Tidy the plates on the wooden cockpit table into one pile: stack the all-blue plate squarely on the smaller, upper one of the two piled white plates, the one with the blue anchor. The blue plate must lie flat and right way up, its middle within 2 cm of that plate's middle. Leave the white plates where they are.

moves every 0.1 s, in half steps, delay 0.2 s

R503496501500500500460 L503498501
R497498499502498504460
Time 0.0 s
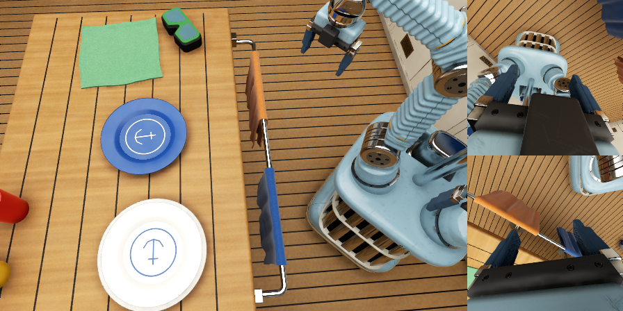C568 R560643371500600500575500434094e626623350 L614643271500600500425500566094e682626270

R488500497501496508460
R470502491503490516465 L504496498
R453506485503484523500
R441508484506480530500
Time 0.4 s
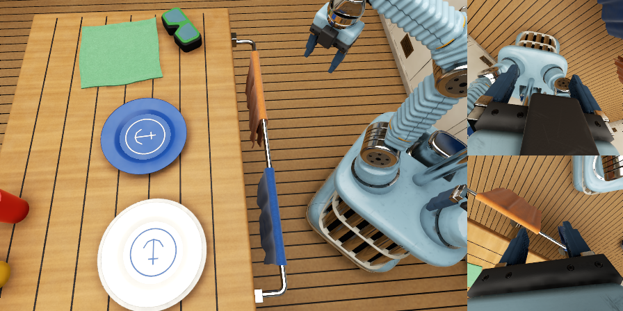C568 R557644370495600501577505436047e627623350 L614643271500600500425500566094e682626270

R434510482507478532500
R431510481506478534500
R429510482506478534500
R431508481507478536500e517500499
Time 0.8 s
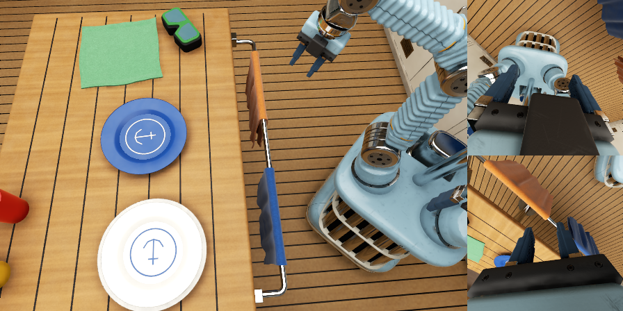C568 R544647367475597503583523449040e629624351 L614643271500600500425500566094e682626270

R431508481507478536500e515500500
R433508480507478536500e514502503
R431510479507476536500
R432510479507476536500
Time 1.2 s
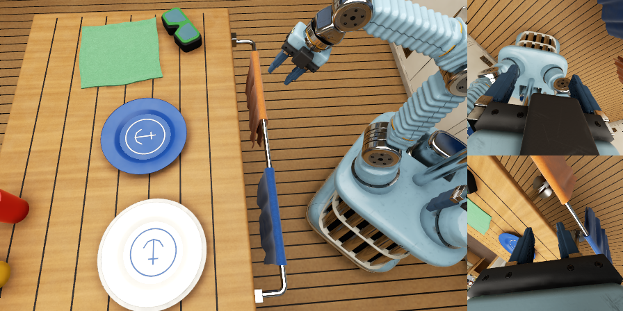C568 R529649363453588502581544463040e632624352 L614643271500600500425500566094e682626270

R432510479507478536500
R435510480506478534500
R435510480506478534500
R435512480507478536500
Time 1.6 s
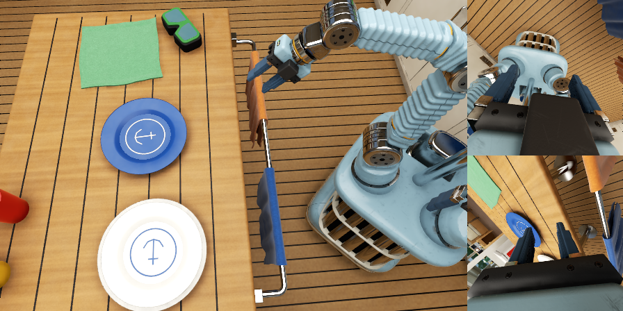C568 R516652358434575496574564477040e632624355 L614643271500600500425500566094e682626270

R437512479507478536500
R437514479507478536500
R437516479506478534500
R441518477506478534500
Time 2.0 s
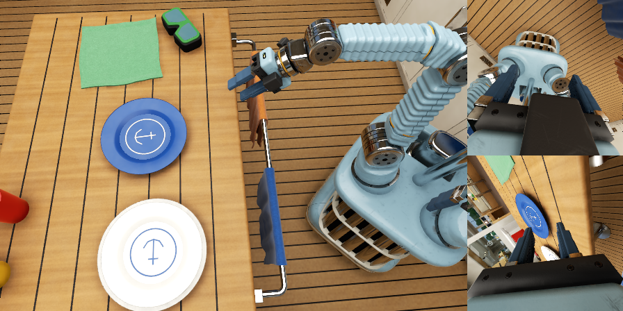C568 R502655354419558488559580491040e629625361 L614643271500600500425500566094e682626270

R443518478506476534500
R451518482507478532500
R459520485505482528500
R468520485504486524500
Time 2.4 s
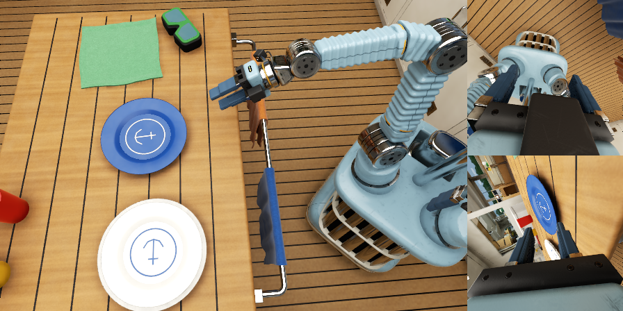C568 R490659350411540476540592502040e622628372 L614643271500600500425500566094e682626270

R476518489504488520500
R484516492504492514500
R492508497501494508500
R499502498
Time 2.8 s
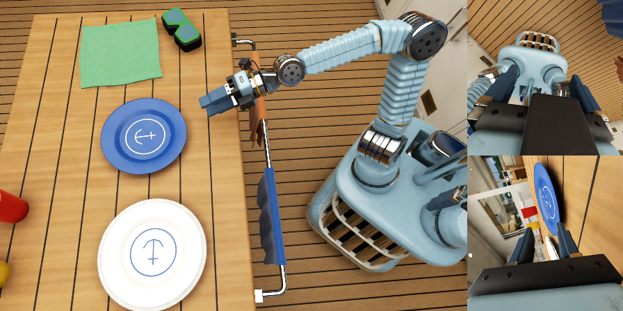C568 R485664348409528470527596508040e615634384 L614643271500600500425500566094e682626270

R502498499501500502500
hold
hold
R494506500
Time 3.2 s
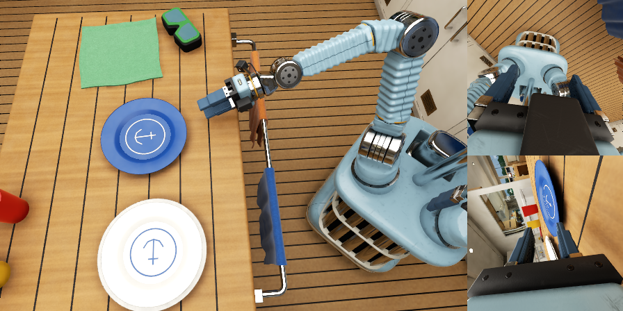C568 R484665347409527469525596509040e614635386 L614643271500600500425500566094e682626270

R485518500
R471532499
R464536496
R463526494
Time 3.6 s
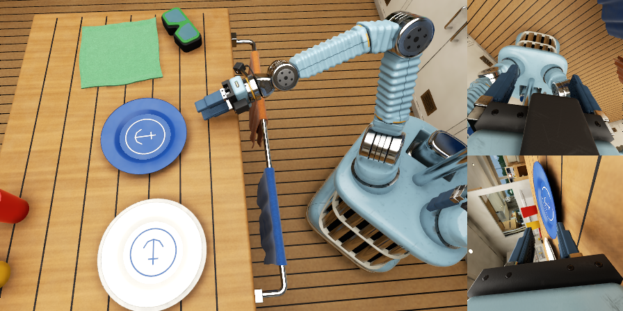C568 R481668347409527469525596508040e610637387 L614643271500600500425500566094e682626270

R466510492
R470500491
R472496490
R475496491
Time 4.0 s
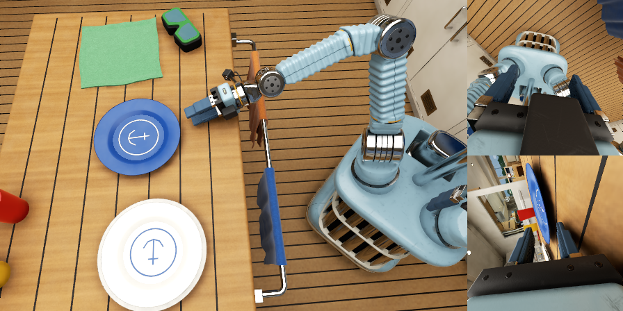C568 R472673345409527469525596508040e601639387 L614643271500600500425500566094e682626270

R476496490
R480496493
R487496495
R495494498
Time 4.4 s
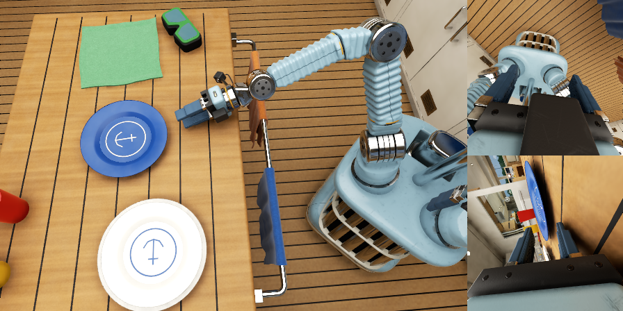C568 R468673344409527469525596509040e596640385 L614643271500600500425500566094e682626270

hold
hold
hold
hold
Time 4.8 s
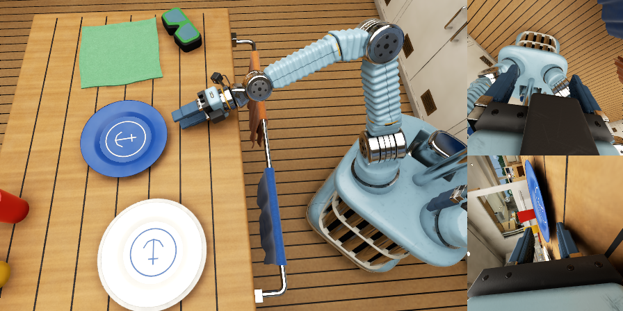C568 R467673344409527469525596508040e596640384 L614643271500600500425500566094e682626270

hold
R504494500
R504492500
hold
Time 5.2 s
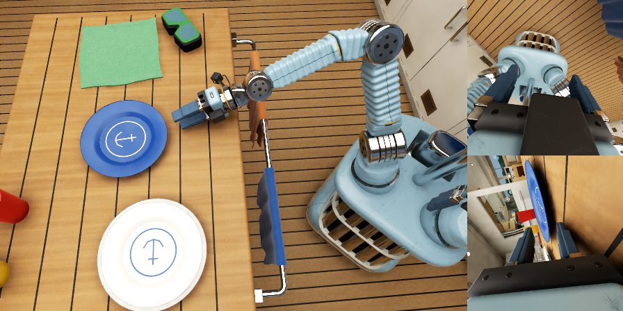C568 R467673343409527469525596508040e596640384 L614643271500600500425500566094e682626270

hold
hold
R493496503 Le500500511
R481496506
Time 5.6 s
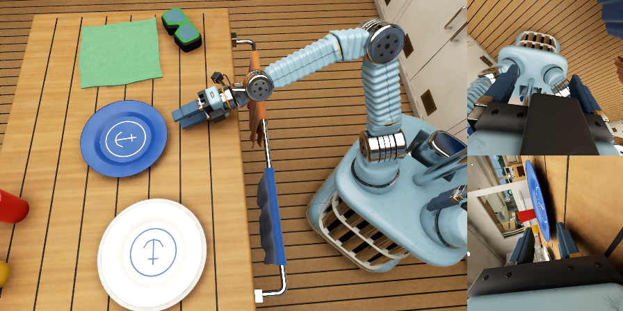C568 R467672343409527469525596508040e596640384 L614643271500600500425500566094e682626270

R473496503
R471496497
R471494493500502500500
R473494492
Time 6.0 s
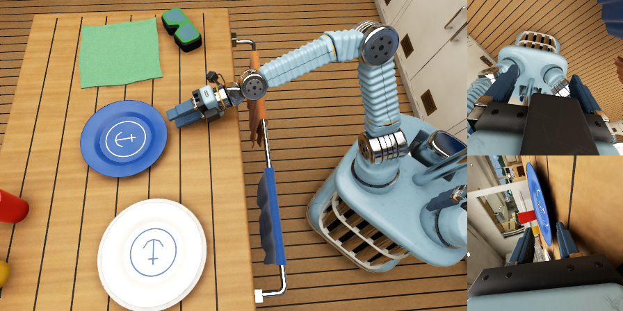C568 R462672344409527469525596509040e591641383 L614643271500600500425500566094e682626271

R476494490
R477496492
R482496493
R487496495
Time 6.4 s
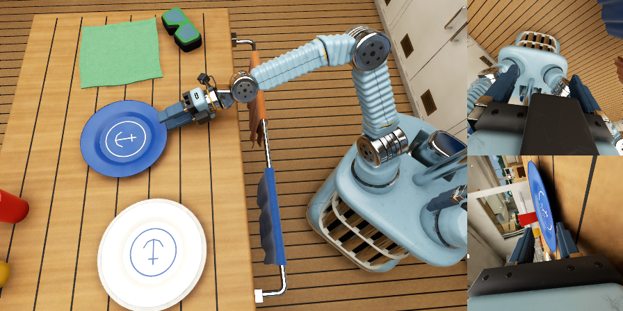C568 R455672342409527469526596508040e586642380 L614643271500600500425500566094e682626271

R495496498
hold
hold
R503494501501500502460
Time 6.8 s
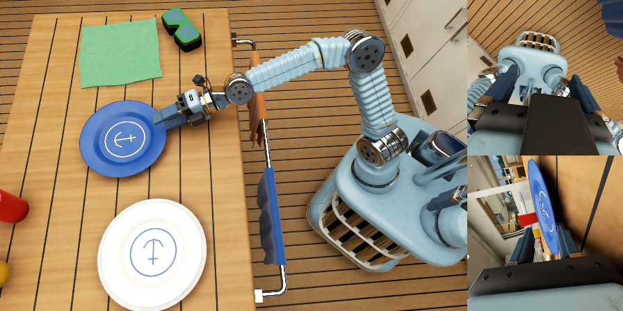C568 R454672341409527469526596508041e584643378 L614643271500600500425500566094e682626271

hold
hold
R502496499
hold
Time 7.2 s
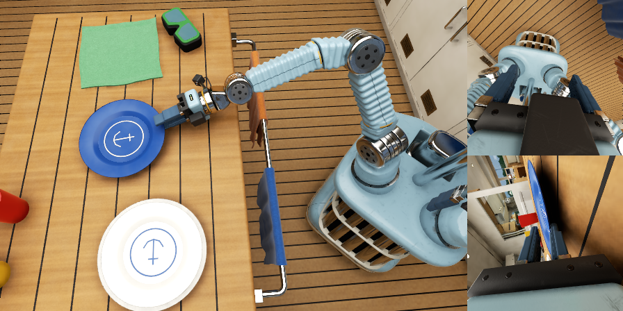C568 R454672341409527470525596509006e584643379 L614643271500600500425500566094e682626271

hold
R504492500
R511484500
R519470494498500501500
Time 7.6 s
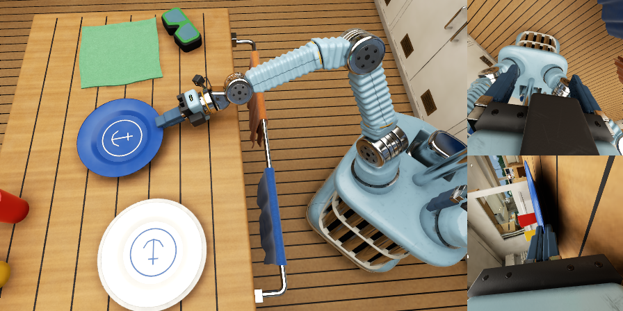C568 R454672341409527470526596509003e584643378 L614643271500600500425500566094e682626271

R535450479498498501500
R546434459500496500500
R550436438502492499500
R547442421501490497500
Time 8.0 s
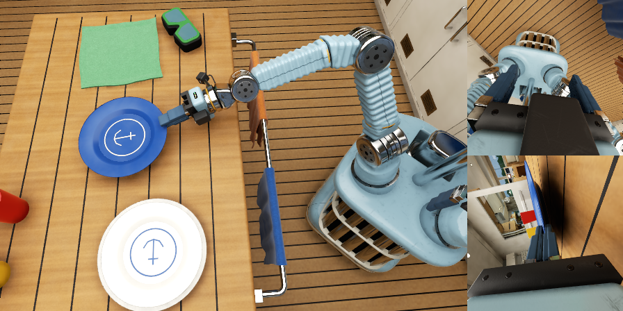C568 R461663336410528468526596509003e590638375 L614643271500600500425500566094e682626271

R543454410501488497500
R539462401501486497500
R535472398503486497500
R533476397503488497500
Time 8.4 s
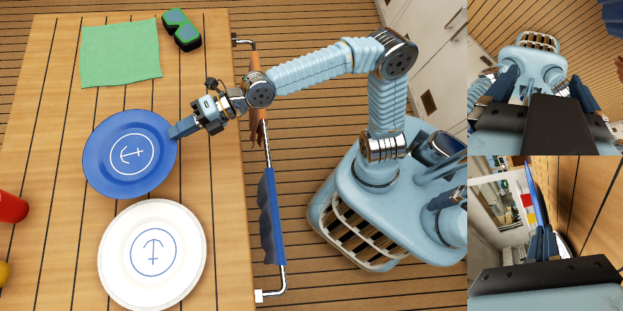C568 R468656320413531462528595512003e596632365 L614643271500600500425500566094e682626271

R530480396501488497500
R527484395499488498500
R526488391501486497500
R525494394501488497500
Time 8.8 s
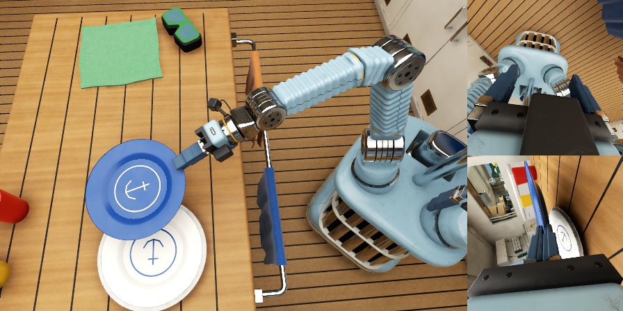C568 R473653299418534455530594516003e595630357 L614643271500600500425500566094e682626271

R522500397501488497500
R519506407502490499500
R512512432500494500500
R509512459
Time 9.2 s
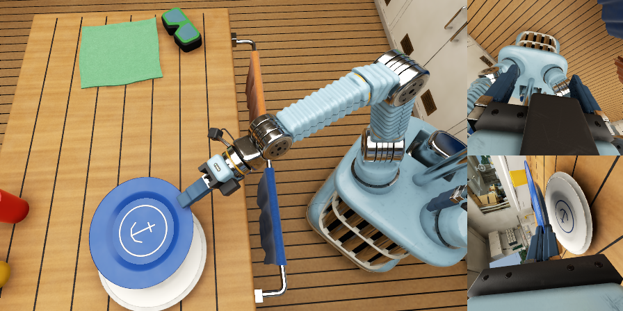C568 R477654279422538449531593520003e594630345 L614643271500600500425500566094e682626271

R506506482
hold
hold
hold
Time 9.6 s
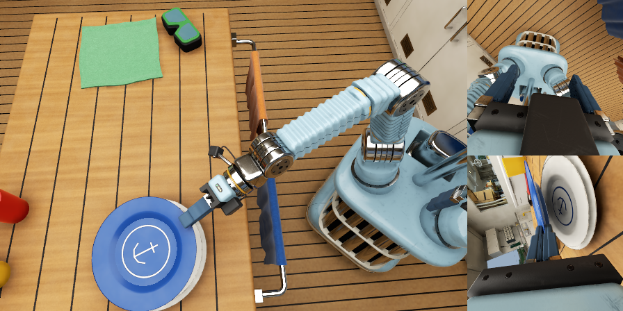C568 R478656273423537448531593520003e593630342 L614643271500600500425500566094e682626271

hold
R504504500501500502500
R504516500502498504500
R503524501
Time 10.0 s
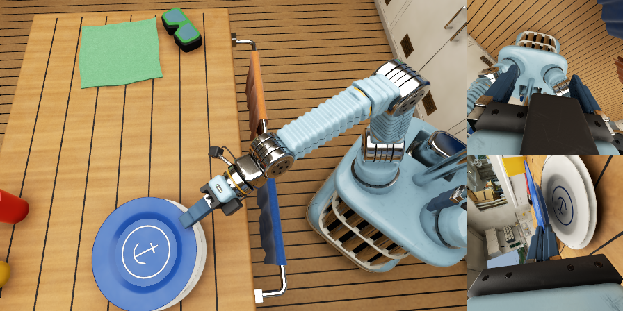C568 R478657273423538448531593521003e593630342 L614643271500600500425500566094e682626271

R503528503
R503522501501500502500
R504516500
R503510501
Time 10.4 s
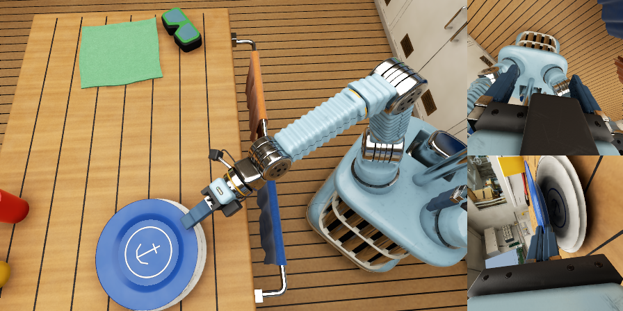C568 R478663273423537448530593522003e592630343 L614643271500600500425500566094e682626271

R504504500
hold
hold
hold
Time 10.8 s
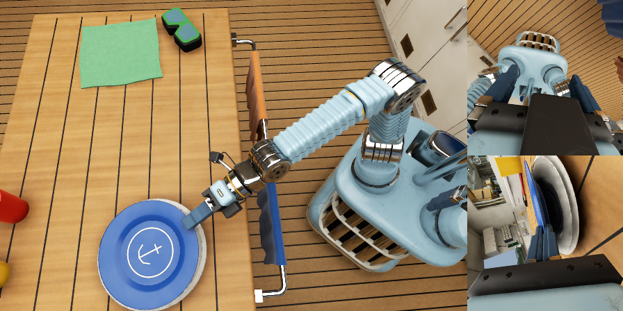C568 R478665273423537448530593522003e592630343 L614643271500600500425500566094e682626271

hold
R502496499500500500540
R502496499500500500540
R502496499498502501540
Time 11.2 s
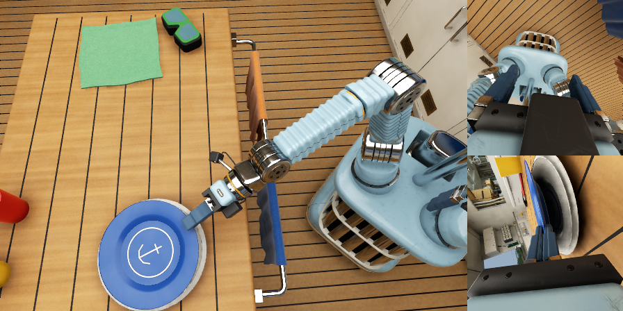C568 R478665273423538448530593522006e592630343 L614643271500600500425500566094e682626271

R504496500499502503529
hold
hold
R501494502501500497500
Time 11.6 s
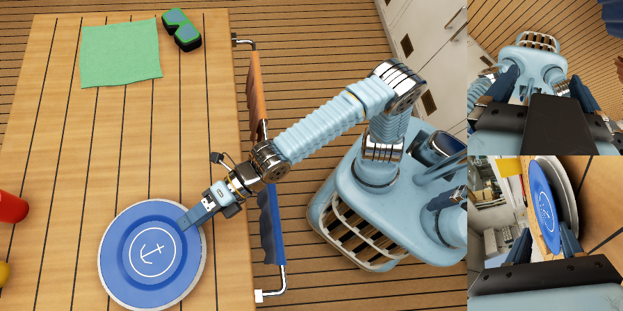C568 R478665273422537449530593522050e592630342 L614643271500600500425500566094e682626271

R500496500504500490500
R499498498510500478500
R498500496516500471500
R498500496520500470500
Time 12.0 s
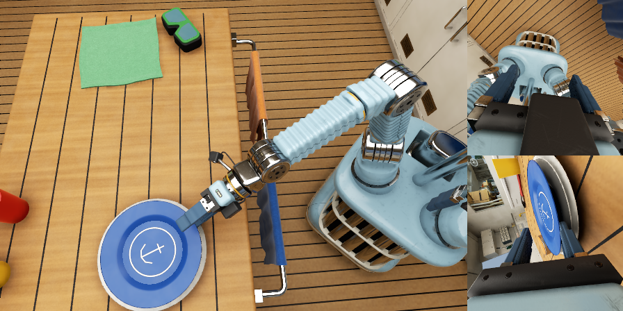C568 R477665273427547451539588526050e592630340 L614643271500600500425500566094e682626271

R499500498520500470500
R501500497520500470500
R501502497520500470500
R501504497519500473500
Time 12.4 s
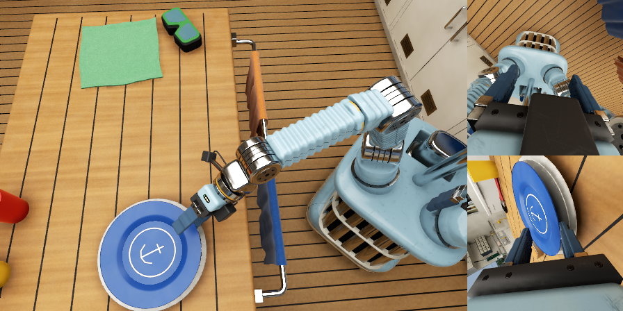C568 R477666273439568459556574538050e587634330 L614643271500600500425500566094e682626271

R503502501513500479500
R507500501508500488500
R509498505504500494500
R513496505
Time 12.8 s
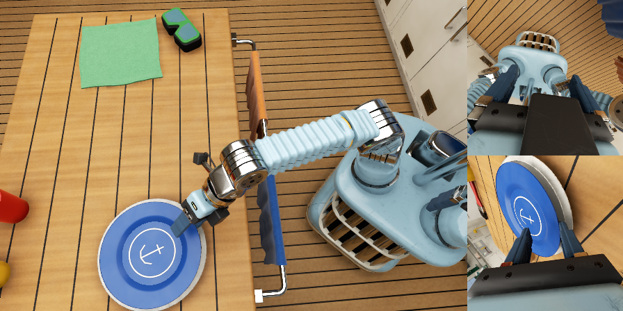C568 R477667273448578465565563543050e580639322 L614643271500600500425500566094e682626271

R518494512
R529488518
R540474527
R548460532
